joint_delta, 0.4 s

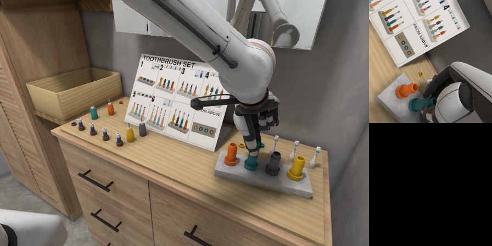R joints 63 21 104 40 32 -108, 423 -541 111, -4 -31 -95, 99 -13 0, 18, tips 22 46 176, 34 83 178, 9 86 178, -15 61 79, -31 59 72. Torso joints 520. Camera -77 -392 455, 87 9 -49, 11 -99 2

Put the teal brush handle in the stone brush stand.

R500508506523490479485t500513496i499494498m500493498r500501500l501500500
